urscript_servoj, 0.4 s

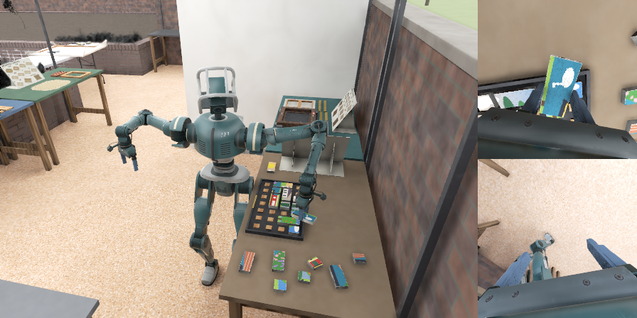R joints 90 122 -79 130 -82 99 -141, 198 -476 1044, -1 1 -100, -50 -87 0, 110. L joints 40 107 -67 116 91 -61 -100, 272 497 915, 1 0 -100, 93 -37 1, 49. Torso joints 428. Base. Camera 1584 477 1983, -84 -20 -50, -22 97 -1
servoj([1.5649, 2.1263, -1.3786, 2.2689, -1.4382, 1.7198, -2.4658]) # right
rq_move(0) # right
servoj([0.6992, 1.8729, -1.1629, 2.0316, 1.5859, -1.0714, -1.7421]) # left
rq_move(142) # left
set_torso([0.428])
set_base([0.000, 0.000, 0.0000])

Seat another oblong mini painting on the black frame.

servoj([0.6626, 1.7536, -1.0694, 2.3152, 1.4033, -1.1733, -2.0995]) # left
rq_move(160) # left
